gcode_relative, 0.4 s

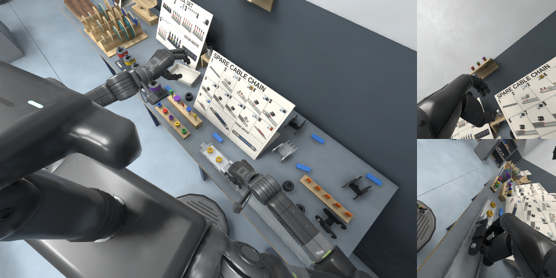R 293 -134 45, 18 -3 -98, 34 94 3, 9, tips 15 31 124, 15 64 126, 6 45 63, -10 43 56, -22 42 51. L 469 200 330, 68 -19 -71, -68 18 -71, 41, tips 15 -19 124, 24 -75 125, 6 -74 125, -10 -40 66, -22 -39 59. Base. Camera 48 -163 817, 39 25 -88, 49 -87 -3

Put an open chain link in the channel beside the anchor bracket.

T1 G91 G1 X0.4 Y-0.1 Z-9.5 A0.0 B0.0 C0.0 S0.0
T2 G91 G1 X0.0 Y0.0 Z0.0 A0.0 B0.0 C0.0 S41.0
